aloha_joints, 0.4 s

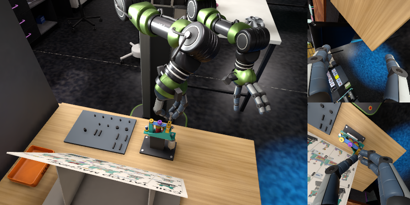R joints -43 36 64 -38 -102 -91, 547 136 1068, -5 3 -100, -59 80 5, 3, tips 0 -9 145, 12 11 147, -12 11 146. L joints 29 -16 118 0 -97 0, 413 404 1009, 61 33 -72, -63 -34 -69, 126, tips 0 75 145, 12 -74 147, -12 -74 147. Torso joints 816. Base. Camera 952 165 1533, -68 -13 -72, -20 98 1
[0.502, -0.288, 2.060, -0.002, -1.699, -0.003, 1.00, 0.000, 0.075, 0.145, 0.012, -0.074, 0.147, -0.012, -0.074, 0.147, -0.752, 0.622, 1.117, -0.658, -1.789, -1.591, 0.02, 0.000, -0.009, 0.145, 0.012, 0.011, 0.147, -0.012, 0.011, 0.146, 0.816, 0.000, 0.000, 0.000]

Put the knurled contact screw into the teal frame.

[0.503, -0.287, 2.059, -0.002, -1.699, -0.004, 1.00, 0.000, 0.075, 0.145, 0.012, -0.074, 0.147, -0.012, -0.074, 0.147, -0.753, 0.620, 1.106, -0.655, -1.776, -1.582, 0.00, 0.000, -0.008, 0.145, 0.012, 0.008, 0.146, -0.012, 0.009, 0.146, 0.816, 0.000, 0.000, 0.000]
